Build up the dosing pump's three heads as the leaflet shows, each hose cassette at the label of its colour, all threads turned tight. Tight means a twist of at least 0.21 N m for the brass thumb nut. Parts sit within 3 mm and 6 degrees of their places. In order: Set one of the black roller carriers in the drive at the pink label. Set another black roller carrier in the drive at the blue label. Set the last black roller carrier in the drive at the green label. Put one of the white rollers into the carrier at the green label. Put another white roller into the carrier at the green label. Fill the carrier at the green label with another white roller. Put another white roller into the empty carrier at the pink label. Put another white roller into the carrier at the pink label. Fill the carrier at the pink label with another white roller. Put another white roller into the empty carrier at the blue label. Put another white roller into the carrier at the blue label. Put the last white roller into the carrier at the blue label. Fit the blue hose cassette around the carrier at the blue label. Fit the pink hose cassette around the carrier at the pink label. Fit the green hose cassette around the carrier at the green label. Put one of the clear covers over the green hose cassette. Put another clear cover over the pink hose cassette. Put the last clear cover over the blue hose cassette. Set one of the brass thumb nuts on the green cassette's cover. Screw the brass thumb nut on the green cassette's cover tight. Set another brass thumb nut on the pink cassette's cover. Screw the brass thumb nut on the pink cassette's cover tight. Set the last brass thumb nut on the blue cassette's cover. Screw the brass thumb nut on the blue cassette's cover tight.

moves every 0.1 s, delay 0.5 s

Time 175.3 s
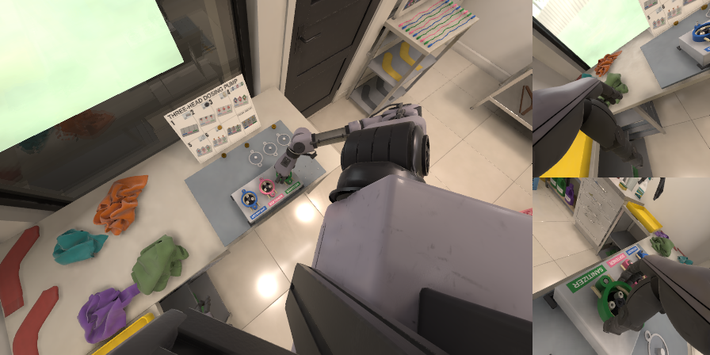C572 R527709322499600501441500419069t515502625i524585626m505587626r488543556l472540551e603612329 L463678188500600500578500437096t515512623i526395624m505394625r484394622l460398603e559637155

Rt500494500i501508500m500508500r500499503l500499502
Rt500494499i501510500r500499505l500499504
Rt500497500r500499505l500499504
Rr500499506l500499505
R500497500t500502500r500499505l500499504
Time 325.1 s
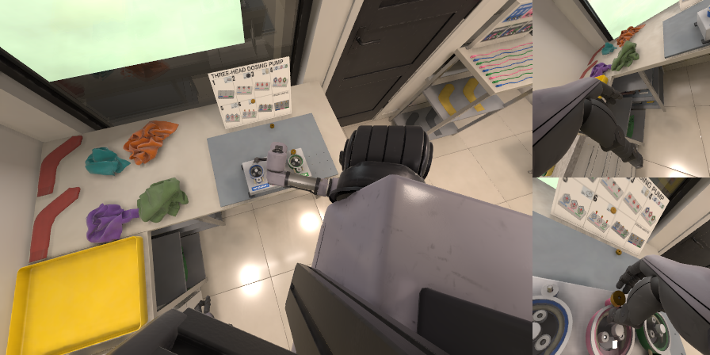C570 R512703351500600500513500599038t515521624i523573625m505573626r489540566l473538559e581643290 L462675193500600500578500437096t515512623i526395624m505394625r484394622l460398603e558635160

hold
Rt501500500
Rt501504500i500496500m500496500
Rt500505500i500495500m500494500
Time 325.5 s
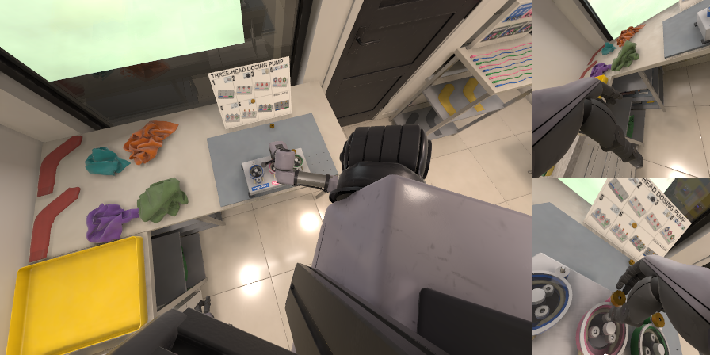C570 R512703351501600500475500597034t515522624i523572625m505571625r489540566l473538559e591638294 L462675193500600500578500437096t515512623i526395624m505394625r484394622l460398603e558635160

Rt500505500i499495500m500494500
Rt500504500i499495500m500494500
Rt500504500i499494500m500494500
Rt500505499i500497499m500497499
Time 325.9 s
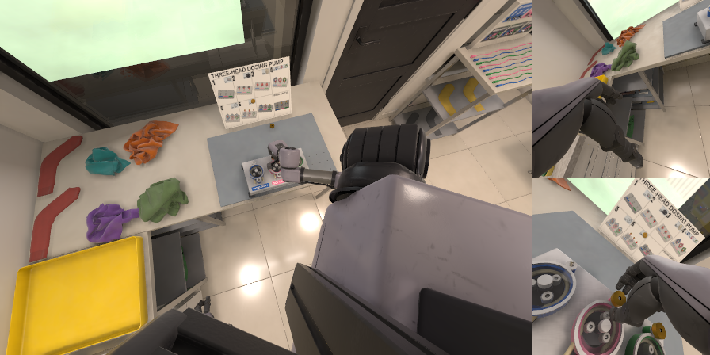C570 R511703351500600500464500593034t515522624i523571625m505571626r489540566l473538559e595636296 L462675193500600500578500437096t515512623i526395624m505394625r484394622l460398603e558635160

Rt501517495i499492497m500492496r500500498l500500498
Rt503529489i499486495m500487493r500500497
Rt504531487i499484494m500485492r500500497l500500498
Rt504531487i499482494m500484493r500500497l500500498
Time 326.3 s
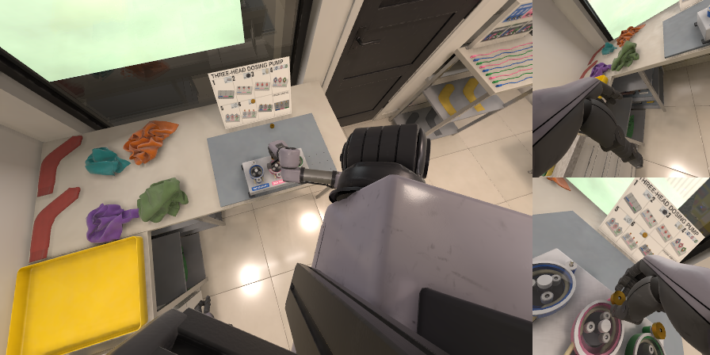C570 R511703351500600500464500593023t515527625i522566626m505565626r489540566l473538559e595636296 L462675193500600500578500437096t515512623i526395624m505394625r484394622l460398603e558635160

Rr500500497l500500498
Rr500500497l500500498
Rr500501497l500500498
hold
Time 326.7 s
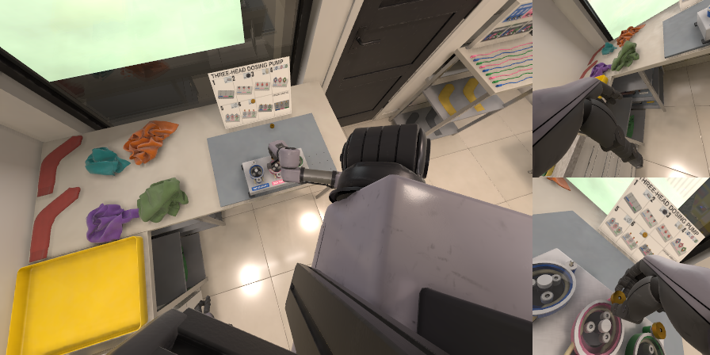C570 R512703351500600500464500593019t515530624i522565625m505563625r489540563l473538557e595636296 L462675193500600500578500437096t515512623i526395624m505394625r484394622l460398603e558635160

R500500500500510499500r500501498l500501498
R500500500500528499500
R500500500500531500500m500485493r500501498l500501498
R500500500500519500500
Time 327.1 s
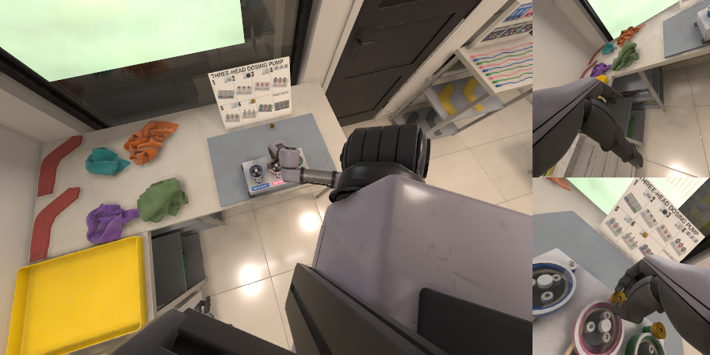C570 R512703351500600500464500593018t515530624i522564625m505563625r489540560l473538555e595636296 L462675193500600500578500437096t515512623i526395624m505394625r484394622l460398603e558635160

hold
Rt509530487r500501499l500501499
hold
Rt510530487
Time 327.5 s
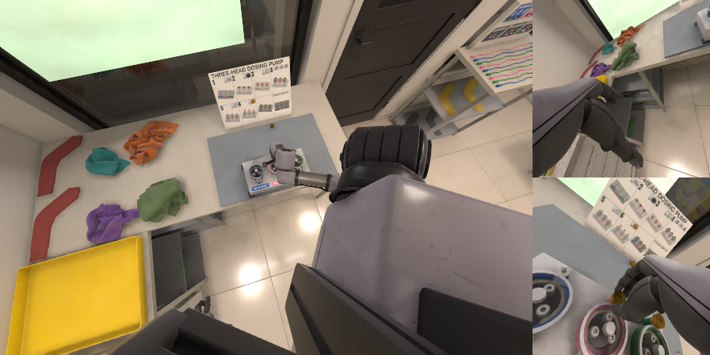C570 R511703350500600500487500599018t512531624i522564625m505562625r488542557l473539553e590639293 L462675192500600500578500437096t515512623i526395624m505394625r484394622l460398603e558635160

hold
R501500500500507500500
R500500500500520500500t511531487
R500499500500523500500
R499499500500514500500
hold
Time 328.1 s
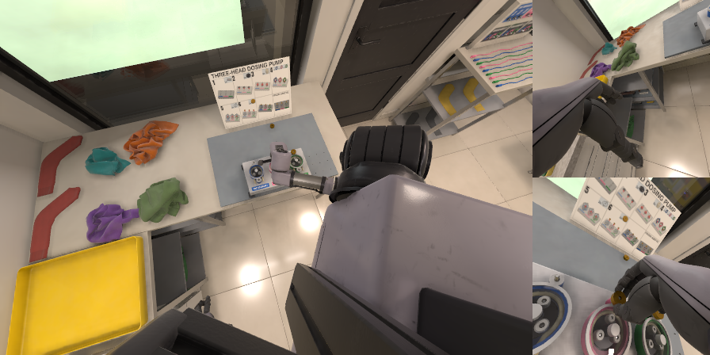C570 R511703351500600500496500600017t511531624i522564625m505562625r488543555l472540551e586641291 L462675193500600500578500437096t515512623i526395624m505394625r484394622l460398603e558635160

Rt514531487
hold
hold
R499500500500515500500
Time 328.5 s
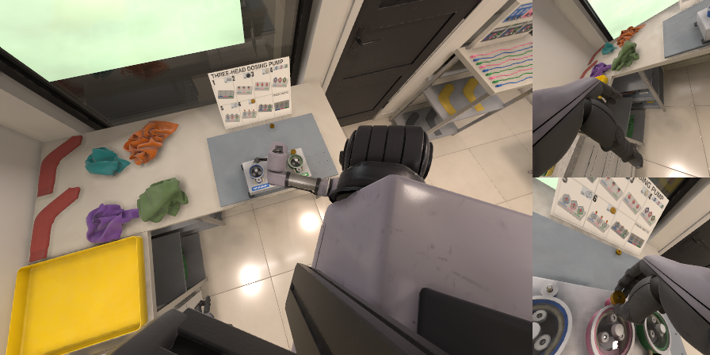C570 R512703351500600500516500599017t510531623i522563625m505562625r488543555l472540551e581644290 L462675193500600500578500437096t515512623i526395624m505394625r484394622l460398603e558635160

R498500500500526500500
R497499500500521500500t514531487i498481493m500492497
Rt513530487i498480493m500496499
R494499502500502501500
hold
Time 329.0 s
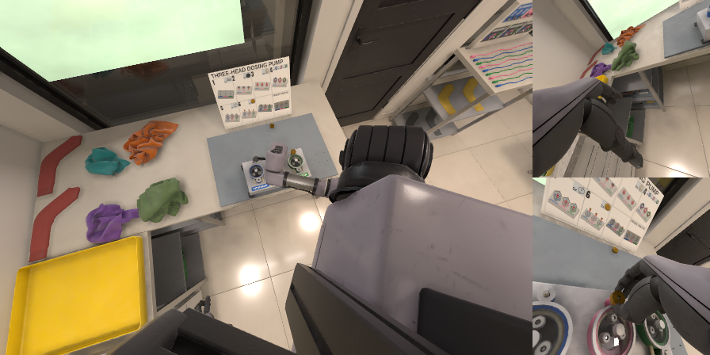C570 R512703351500600500520500598017t511531624i522564625m505561625r488543555l472540551e580644289 L462675193500600500578500437096t515512623i526395624m505394625r484394622l460398603e558635160

hold
R494499503t507515495i499489497m500498499
Rt500499500i500499500m500499500
Ri500501500m500501500
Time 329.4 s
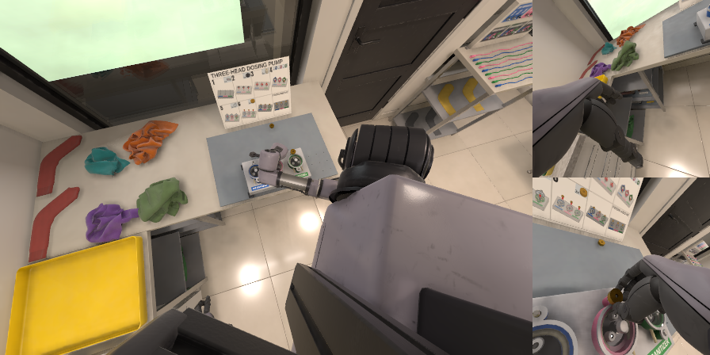C570 R513703350501600500543500590012t513533623i522564626m505555623r488543555l472540551e574646289 L462675192500600500578500437096t515512623i526395624m505394625r484394622l460398603e558635160

Rt501500500
Rt502500500i500501500m500501500
Ri500501500m500501500
Rt503496500i500505500m500505500r500500501
Rt504492500i501507499m500513500r500498505l500499504
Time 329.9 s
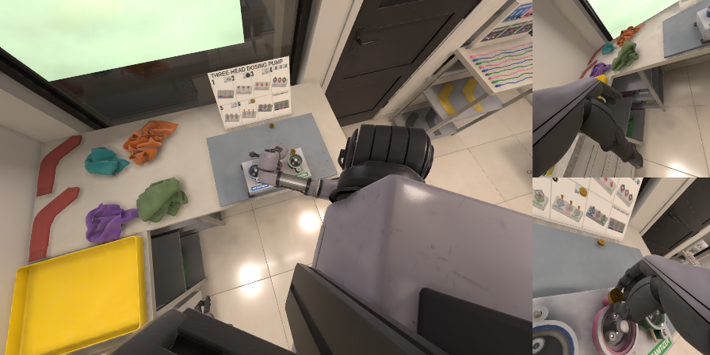C570 R513703350501600500543500590014t511532623i522565626m505556623r488543555l472540551e573646289 L462675192500600500578500437096t515512623i526395624m505394625r484394622l460398603e557635160

Rt505491500i500505499m500515501r500499505l501497505
Rt502495500i500501499m500513501r500499505l501498506
Rt500499501i500499500m500503501r500499505l500499504
Rm500498501r500499505l500500503
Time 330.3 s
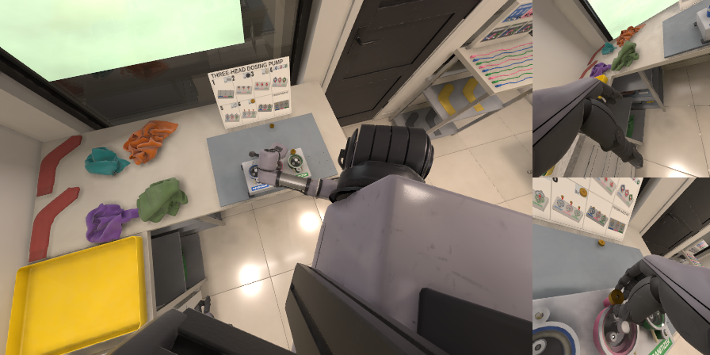C570 R512703350501600500544500590018t511530624i522567626m505558623r488543555l472540551e573646290 L462675192500600500578500437096t515512623i526395624m505394625r484394622l460398603e558635160

Rr500499503
Rt500501500m500498500r500499502l500500501
hold
hold
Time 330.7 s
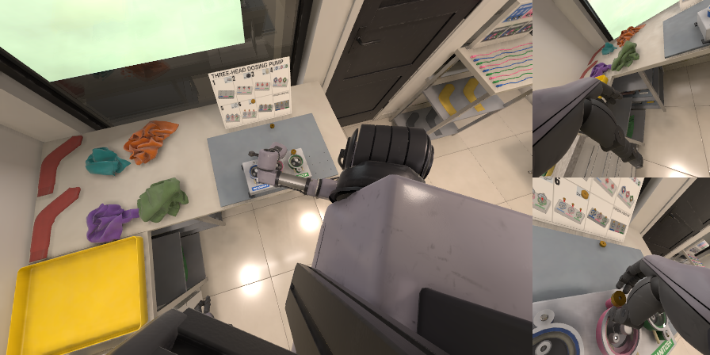C570 R511703350500600500544500590038t515521624i523573625m505574624r488542561l473538556e573646290 L462675193500600500578500437096t515512623i526395624m505394625r484394622l460398603e558635160

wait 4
R500493501
R500481502
R500476508500499500500t500499500i500501500m500501500
R500483517500498500500
R499493523500494500500
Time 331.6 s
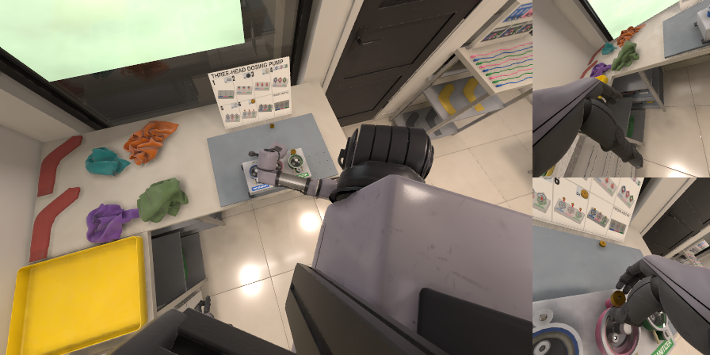C570 R512703350500600500543500590035t515522624i523572625m505572625r489540566l473538559e573646290 L462675193500600500578500437096t515512623i526395624m505394625r484394622l460398603e558635160

R499500523500488500500
R500507526500484500500
R500514533500482500500
R499517540500481500500
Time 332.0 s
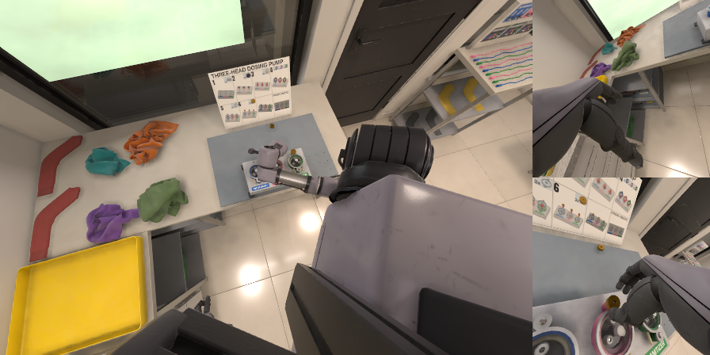C570 R512697352500600500543500590035t515522624i523572625m505572625r489540566l473538559e574646292 L462675192500600500578500437096t515512623i526395624m505394625r484394622l460398603e558635160

R499519543500481500500
R500519543500481500500
R500520544500481501500
R499519544501481501500
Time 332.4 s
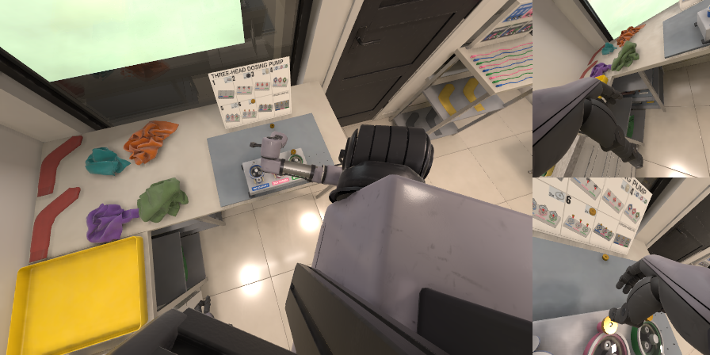C570 R511696362500600500529500596037t515521624i523573625m505573625r489540566l473538559e579643303 L462675192500600500578500437096t515512623i526395624m505394625r484394622l460398603e558635160

R499519543501482501500
R499519541500481501500
R499517537500481500500
R499514531501483500500
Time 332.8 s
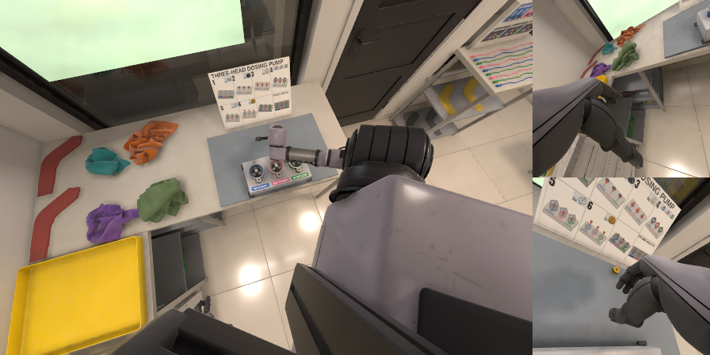C570 R511704379501600499502501600037t515521624i523573625m505573625r489540566l473538559e582637317 L462675193500600500578500437096t515512623i526395624m505394625r484394622l460398603e558635160

R499510524501487501500
R500510517501492501500
R500513516500496500500
R499511512500499500500
